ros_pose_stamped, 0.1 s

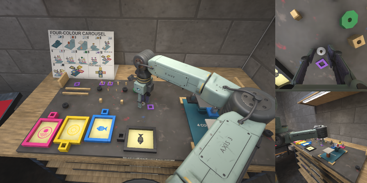R 716 10 37, 0 0 -100, 86 -50 0, 40. Base. Camera 239 5 553, 73 5 -68, 7 -100 0
pose: {position: {x: 0.7159, y: 0.0098, z: 0.0367}, orientation: {x: -0.867, y: -0.499, z: 0.000, w: 0.001}}
gripper: {position: 0.0402}
base: {forward: 0.0000, left: 0.0000, turn_left: 0.000}

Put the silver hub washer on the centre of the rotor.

pose: {position: {x: 0.7159, y: 0.0098, z: 0.0368}, orientation: {x: -0.867, y: -0.499, z: 0.000, w: 0.001}}
gripper: {position: 0.0003}
